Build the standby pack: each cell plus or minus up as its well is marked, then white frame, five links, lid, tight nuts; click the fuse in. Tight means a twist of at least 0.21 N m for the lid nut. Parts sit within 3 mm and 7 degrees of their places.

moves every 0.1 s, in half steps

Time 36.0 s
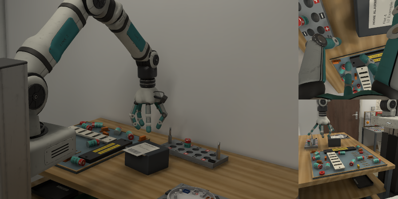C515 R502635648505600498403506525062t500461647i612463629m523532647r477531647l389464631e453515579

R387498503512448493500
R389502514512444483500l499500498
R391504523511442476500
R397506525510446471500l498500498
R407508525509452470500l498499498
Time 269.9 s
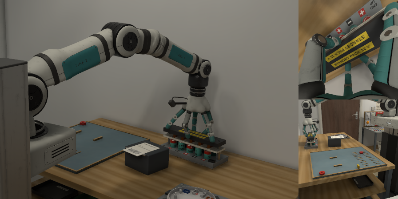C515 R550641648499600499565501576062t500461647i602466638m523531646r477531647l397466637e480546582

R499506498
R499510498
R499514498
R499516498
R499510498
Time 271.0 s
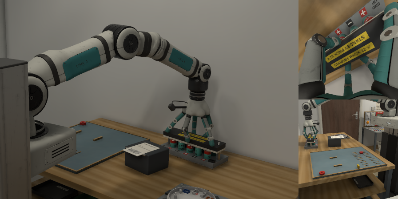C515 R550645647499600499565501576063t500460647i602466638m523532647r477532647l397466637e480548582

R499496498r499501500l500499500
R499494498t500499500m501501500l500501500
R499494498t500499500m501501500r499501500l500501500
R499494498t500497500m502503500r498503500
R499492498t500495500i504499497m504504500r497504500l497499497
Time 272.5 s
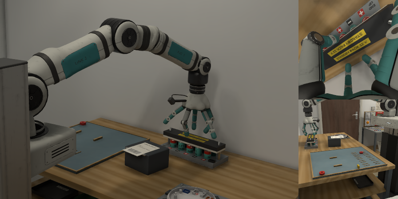C515 R550638647500600500566500575075t500454646i612464629m527537647r473537647l388464630e479543581

R496476495
R498484497502500499500
hold
hold
hold
Rt500503500m498497500r502497500
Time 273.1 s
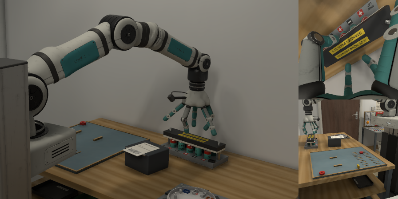C515 R550635647500600501566500575075t500454646i613464629m527537647r473537647l388464629e478541580

R499500498t500507500m495494500r504494500
Rt500510500m494492500r506491500
R499500498t500511500m493491500r507491500
R499502498t500511500m493490500r507490500
R499504498t500506500m497496500r503496500
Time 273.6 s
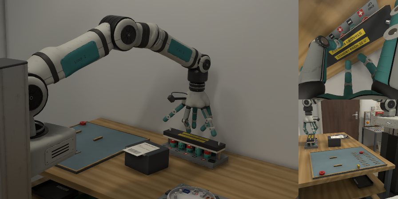C515 R550636647500600501566500575047t500469646i613464629m519525647r481525647l388464629e478541580

R499506498t500508497i498500501m495493497r505493497l502500502
R499506498t500501500i499500500m499499500r501498500l499500500
R499508498t500503501i500500499m498497500r502497500
R498506501t500507497i499500501m496494497r505494497l501500501
R499502498t500499500i501500499m500500501r501500500l499500499
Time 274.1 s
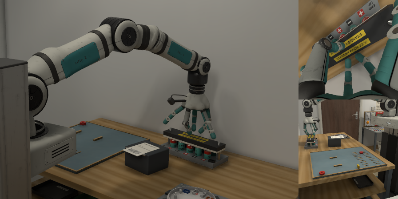C515 R550638647500600501566500575032t500476645i612464630m515520645r486519645l389464631e479542581

R499498496t500501500m499500500r501499500
R499498493t500510497i498501502m495493497r505493497l501500501
R498498494t500498501i501500499m500500501r499501501l499499498
R496498498t500500501i501500500m499499500r500499500
R496498501t500493503m503504502r496504502l497499497
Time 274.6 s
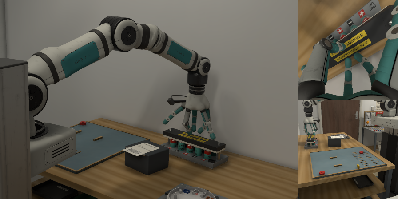C515 R549639647500600501566499575030t500476646i613464629m513519646r487518645l391464632e479542580

hold
R502498499
R503498498
R503498498r500501501
hold
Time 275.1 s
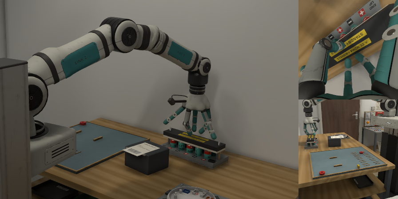C515 R550639647500600501566500575036t500474647i613464629m515521646r484521646l388464630e479543581

R496498498
hold
hold
hold
R499482498
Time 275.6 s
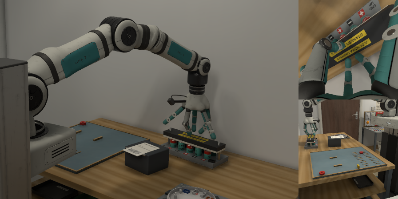C515 R549638647500600501566500575036t500474647i613464629m515521646r485521647l388464630e479542581

R499470498
R499476498
hold
R499498498
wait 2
Rt500491503i496501503m506508503r495507503l502501502
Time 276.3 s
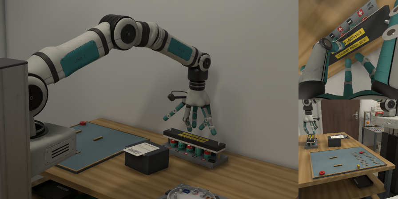C515 R550635647500600501566500575036t500474647i613464629m515521646r485521647l388464630e478541580

Rt500471506i488504509m518524506r483524506l511504508
Rt500454504i479506514m530541504r470541503l520507514
Rt500449497i478507513m532543497r468544497l522507513
Rm523531494r477531494l515505507
Rt500479494
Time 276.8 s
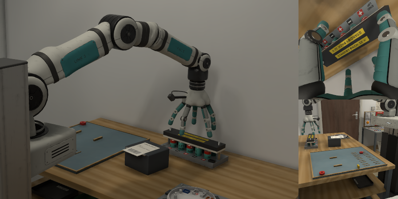C515 R550635647500600501566500575149t500418649i589471645m549566649r451567649l413472647e478540580

hold
Rt500496499m501502499
Rt500500501
R493498498500496500500t500507501i497501501m499499500r501499500l502500500
R468498495499480498500t500511500i494502500m497496500r503496499l505501500
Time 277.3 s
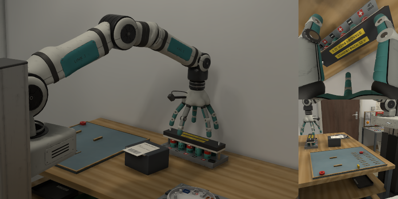C515 R549635647500600501565500576158t500411647i586472646m553572647r447572647l415473647e478540580

R443496492499462498500t500511499i491503500m495494500r505494499l508502500
R427496492500452500500t500509500i490503500m494492500r506493500l509503500
R423498490500450500500t500507500i490503500m494492500r506492500l510503500
R421498491500450500500t500506500i490503500m494491500r506491500l510504500
R423498490498450501500i490503500m494491500r506491500l511504500
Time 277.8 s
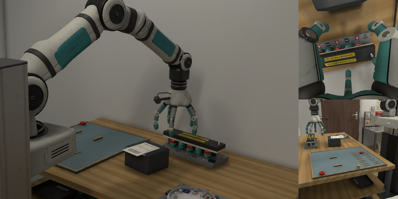C515 R531635645501600501528499596133t500426647i571477647m544561647r456561647l429477647e468525578

R423498490498448501500t500504500i489504500m494491500r506491500l511504500
R423498490500448500500t500505500i489504500m493491500r507491500l511503500
R421498491501450502500t500507500i489504500m493491500r507491500l511503500
R423498490498450501500t500508500i489504500m493491500r507491500l511503500
R423498490498450501500t500508500i489503500m493491500r507491500l511504500
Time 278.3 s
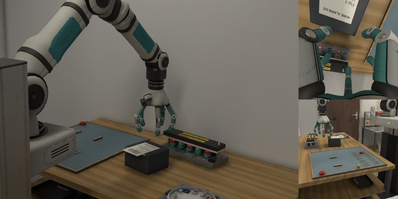C515 R509635642501600500479500598105t500435647i555482647m534547647r466547647l445482647e458514575

R423498490500450500500t500508500i489503500m493491500r507490500l511504500
R423500490500448500500t500509500i489504500m493491500r507490500l511504500
R423504490498448501500t500509500i489504500m493490500r507490500l511504500
R423508490500450503500t500510500i488504500m493490500r507490500l512504500
R426508490501450502500t500510500i488504500m493490500r507490500l512504500
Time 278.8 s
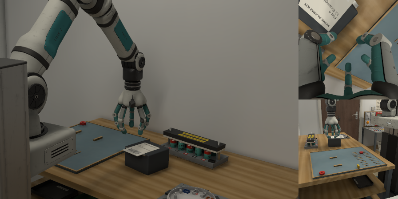C515 R488636640500600500435500576074t500448647i539488647m524534647r476533647l461487647e448508573

R424512488500450500500t500511500i488504500m493490500r507490500l512504500
R423514490500450500500t500511500i495502500m496495500r503495500l506502500
R423516490500448500500t500511500i495501500m496495500r503495500l505502500
R426518490500448500500t500511500i497501500r502497500
R424520488498450501500t500506499i498500499m499498499r502498499l502501499
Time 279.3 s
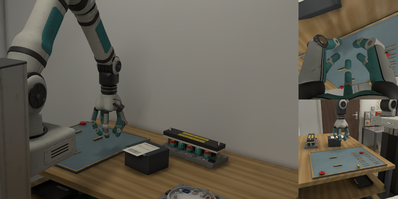C515 R467640638501600500407501536047t500465647i528491647m517524647r482524647l472491647e439504572

R424520488500450503500t500508496i486504494m492488494r509489494l513504494
R423520490501448502500t500502500i499500500m500499500r501499500l501500500
R424520491500448500500t500501501i501500501m500500501r500501501l500499501
R426518490500450500500t500508497i491503495m494491495r506492495l510503495
R424520488501450502500t500499501i503499501m502503501r498503501l497499501
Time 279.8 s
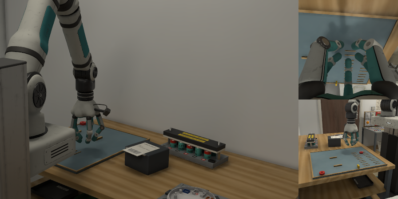C515 R445647636501600500401501488034t500472646i523492645m514519645r486519645l478493645e430504574

R426520490501450502500t500500501i501500500m501501500r499501500l498500500
R426520490500450500500i508498503m505507503r495507503l492497503
R433516489498454501500i504499502
R444514491500462503500r498502501l497499501
R468508495501478502500r499501501
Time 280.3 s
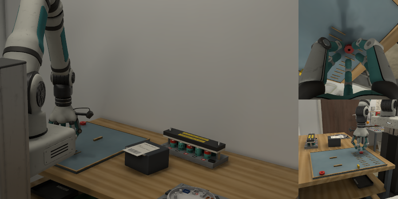C515 R426652634500600500416500446039t500472647i526492646m516522646r484522646l474491646e422504577

hold
R500498497
hold
hold
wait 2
R503498498
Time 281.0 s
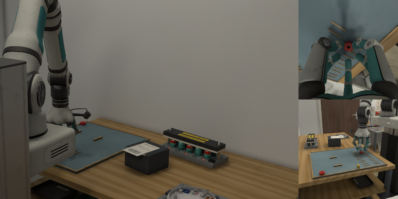C515 R425652634500600500417500444040t500472647i527492647m516522646r484523647l474491646e422505577

hold
hold
hold
R502512496
R502526496500498500500
R503526498
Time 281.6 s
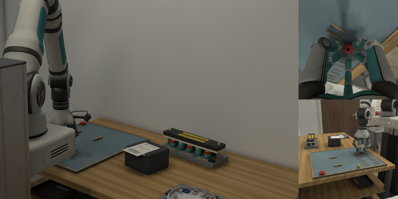C515 R425655633500600500417500443040t500472647i527492647m516522646r484523647l474491646e422506579

R502520499
R500512497
R500506497
hold
hold
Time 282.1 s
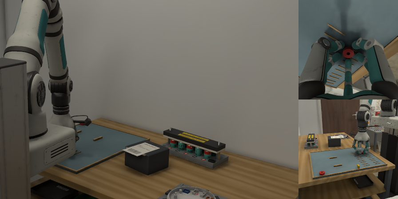C515 R425659633500600500418500443040t500472647i527492647m516522646r484523647l474491646e422508582

hold
R500500497t500504500i496501500m498498500r502497500l503501500
Rt500507500i493502500m496495500r504494500l506502500
Rt500510500i490503500m494493500r506492500l509503500
R502498499t500505500i494502499m494492500r500500499l510503500
R502496499t500505500i494502500m497497500r500501499l505502500
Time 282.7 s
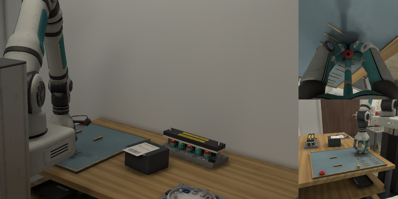C515 R425659633500600500418500443027t500480647i519494647m512517647r485520647l481494647e422508582

R502494496t500502499i498501499m500499499r504496498l501500499
R502488496t500505497i493502496m497495496r507491497l506502496
R500480497t500506496i490503494m495491494r508489495l509503494
R499468498t500506497i491502495r506492496
R500462497m495493496l508502496
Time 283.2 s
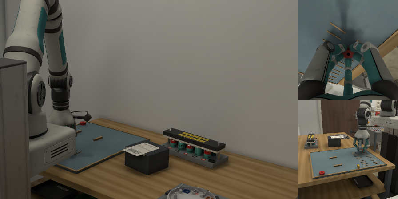C515 R425654633500600500418500443023t500481646i518494646m512516646r488517646l482494646e422506579

R500474497
hold
hold
hold
R538488496500502500500
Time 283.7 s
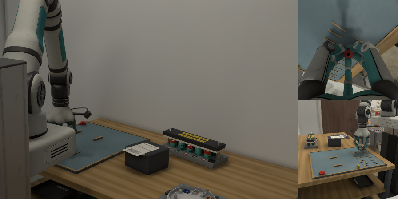C515 R426652633500600500418500443024t500481646i518494646m512516646r488517646l482494646e422504576

R575478494500504500500
R601472492500506500500
R612468493500506500500
R615466493500506500500
R615466493500506500500t500507496i489503494m494492495r507492495l510502495
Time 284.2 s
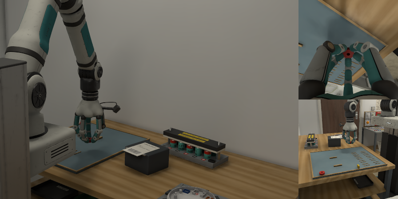C515 R455644632499600500415499448023t500481646i518494646m512516646r488517646l482494646e433502571

R615466493t500508496i488503494m493491494r507491494
R615468493500504497500m493490494r508490494l511503494
R615468493500506497500
R616468492499506498500
R616472492500506500500
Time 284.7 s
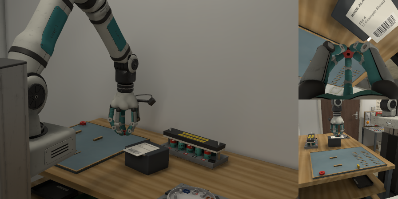C515 R487635631500600500412500452023t500481646i518494646m512515646r488516646l482494646e445503568

R616476492500506500500t500507497i490503495m494492496r506492496l509502496
R617480494500506497500t500508496i488503494m493491495r507491495l510502495
R617488494500506497500t500506498i491502496m495494497r505494497l507501497
R617494494499506498500m495494496
R619496492500506500500t500507497i490503495m494493496r506493496l509502496
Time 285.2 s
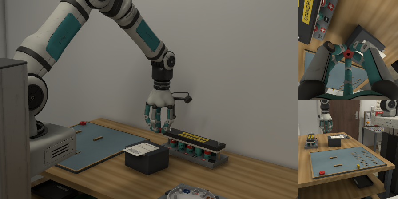C515 R519632630500600500410499457023t500481647i518494647m512516646r488517646l482493646e459511568

R619498492502506499500t500508496i489503494m493491495r507491495l510502495
R619498492500506497500t500506497i491502496m495494496r506493496l508502496
R617498494500506497500m495493496
R617498494502506499500t500507496i489503495m494492495r507492495l509502495
R613498495502506499500t500508496i488503494m493491495r507491495l511503495
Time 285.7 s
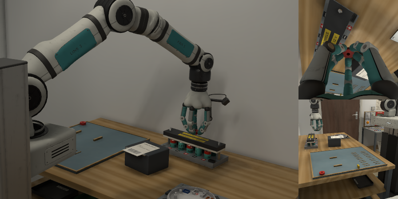C515 R552632628499600500407500463023t500481646i518494647m512516646r488516646l482493646e476527570

R607498494499506498500t501509495i487503493m493490494r508491494
R590498495499504498500
R570498495502504499500
R539496497
Rt501507497i490503495m494492495r506492495l509502495
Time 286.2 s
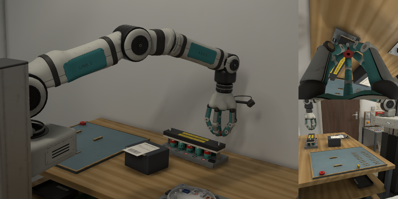C515 R571632627499600500406499466023t500481646i518494647m512515646r488516646l482494646e488547571

Rt501506497i491502495m494493495r505493496l508501496
Ri491502496m495494496l507501497
Rt501506497r505494496
Rt501506497
hold
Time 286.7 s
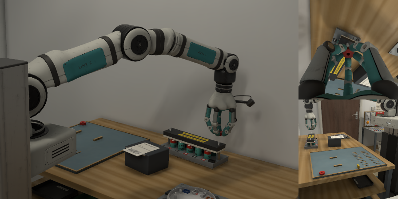C515 R571632627500600500406500466023t500481646i518494647m512515646r488516646l482493646e488547571

R494498499
hold
hold
hold
R502510499
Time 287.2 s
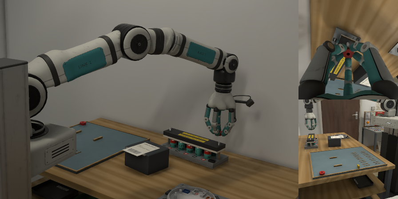C515 R571632628500600500406500466023t500481646i518494647m512515646r488516646l482493646e488546572

R503522500499500498500
R503524500
R500518500
R499514498
R499508498
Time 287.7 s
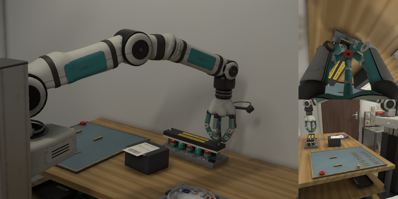C515 R571638628500600500406500466023t500481646i518494647m512515646r488516646l482493646e489550572

R496504498
R496502498
R497502500
R499504498
R499506498
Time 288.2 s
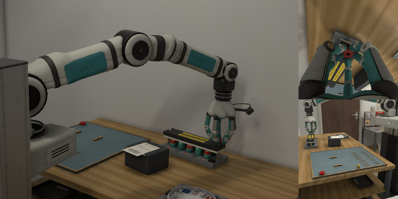C515 R571639628500600500406500466023t500481646i518494647m512515646r488516646l482493646e489551573

R499504498
Rt501507497i489502495m495493496r505494497l508502496
R499498498
Rt501508496i488502494m494492495r506493496l509502495
Rt501507497i489502495m495493496l508501496
R497498500500506500500t501507497r505493496
R497498500500544500500t501507496r506493496
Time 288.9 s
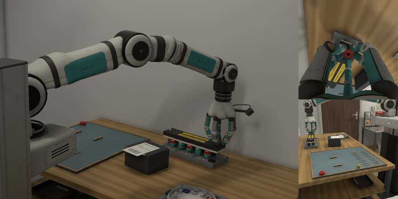C515 R571640628500600500404500472023t500481647i518493647m512515646r488517646l482494646e489551573

R497498500502582499500t501507496i489502494
R497498500502600499500t501507496i488503494m493492495r506492496l509501496
R497498500501604502500t501509496i487504493m492491494r506490495l511501495
R497498500501604502500t501510495i486505492m491490493r507489494l513501493
R497498500500604500500t501510495
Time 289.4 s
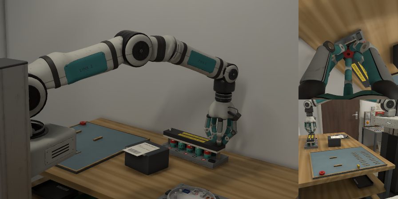C515 R571640628500600500421500562023t500481646i518493647m513515646r489516646l482493646e489551572

R497498500500604500500t501510495
R497498500500602500500t501510495l512502494
R497498500500602500500t501510495
R497498500500604500500t501510495
R497498500500604500500t501510495
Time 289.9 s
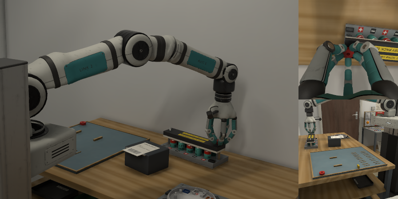C515 R571640628500600500508500600023t500481646i518493647m512515646r488516646l482493646e489551572

R497498500500604500500t501510495
R497498500500604500500t501510495
R497498500502604499500t501510495l512502494
R499498498502604499500t501510495
R500498500500604500500t501510495m491491494
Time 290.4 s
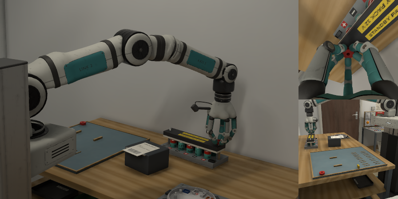C515 R571640628500600500587500549022t500481646i518493647m512515646r488516646l482493646e489551572

R500498500500602500500t501510495
R499498498500602500500t501510495
R499498498502604499500t501510495r508491494
R499498498502604499500t501510495
R499496498500604500500t501510495i485504492
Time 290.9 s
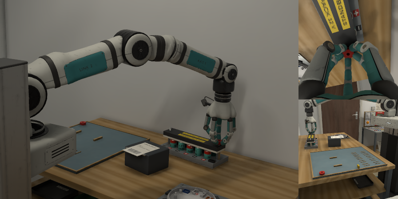C515 R571640628500600500589500454023t500481646i517494647m512515646r488516646l482493646e489551572

R499498498501604502500t501510495
R499498498502604499500t501510495i486504492
R499496498500604500500t501510495
R499496498500604500500t501510495
R499498498500604500500t502510495
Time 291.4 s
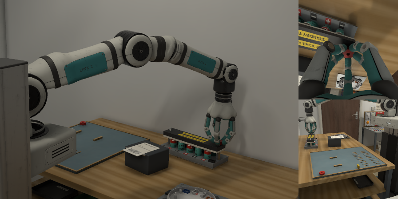C515 R571640628500600500511500401023t500481646i517493646m512515646r488516646l482493646e489551572

R496496498500602500500t502510495
R496496498500602500500t502510495
R497498500500604500500t502510495
R497496500500578500500t502510495r507490494
R497496500500534500500t502510495l512501494
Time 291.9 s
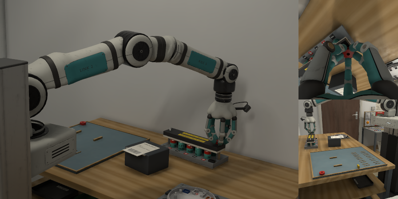C515 R571640628500600500434500425023t500481646i517493646m512515646r488516646l482493646e489552572

Rt502510495
Rt502510495
Rt501510495i487504493m492491494r507491494
R497496500502498499500t501505498i494502497m496495498r504496498l506501498
R497496500502494499500t500499500i500499500m500499500r500500501l500501500
R496496498499492498500m500501500r499500500l499500500
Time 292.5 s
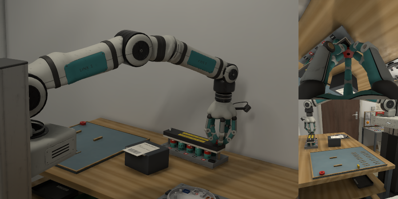C515 R571640628500600501435500424024t500481647i519494647m513516647r488517647l482493647e489551572

R497498500499490498500i500499500r500500499
R497498500500466500500t500500499i500500499m500501499r500501499l499499499
R499498498500426500500t500498499i501499499m501501499r499502499
R498498497500402500500t500496500i503499499m503503499r498504500l496499500
R498498497500396500500r498503500
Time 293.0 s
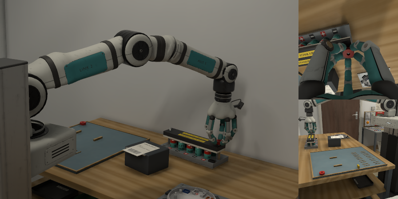C515 R571640628500600500479500402029t500478646i520493646m514518646r486518646l480492646e489551573

R499498498500396500500i504499500m502502500
R499498498500394500500t500498500m500501501
R496498498500394500500l499500500
R496498498500396500500
R499498498500396500500
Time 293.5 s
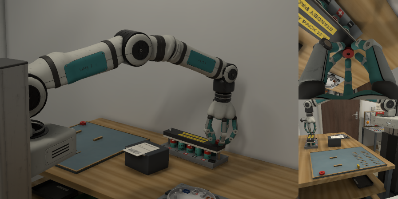C515 R571640628500600500571500429035t500475646i524492646m515520647r485520646l477492646e489551572

R499498498500394500500
R499498498500394500500i500501500
R497496500500396500500
R496496498500396500500
R496498498500394500500
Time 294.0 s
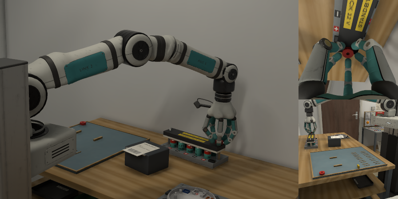C515 R571640628500600500598500522035t500474646i524492646m515520647r485521646l476492646e489551572

R499498498500394500500
R499498498500396500500
R499498498500396500500
R499498498500396500500
R496498498500394500500
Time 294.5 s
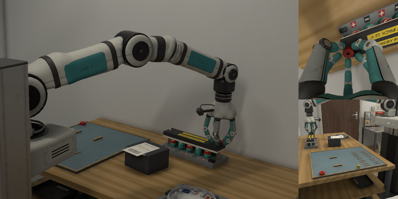C515 R571640628500600500535500594035t500474646i524492646m515520647r485521646l476492646e489552572

R496496498500394500500
R497496500502396499500
R499498498502396499500
R499498498499394498500
R499498498499394498500
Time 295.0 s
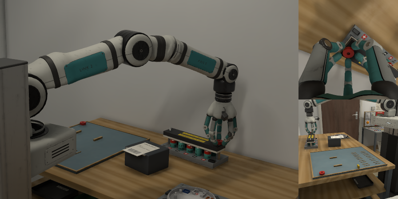C515 R571640628500600500439500580035t500474646i524492646m515520647r485521646l476492646e489551572

R497498500500396500500
R496498498500396500500
R498498497500396500500
R499496498500394500500
R499498498502402499500
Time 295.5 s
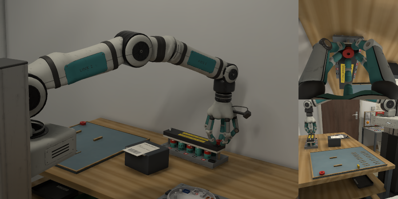C515 R571640628500600500400500492035t500474646i524492646m515520647r485521646l476492646e489552573

R497498500502440499500
R496496498500480500500
hold
R499498498500500500500
hold
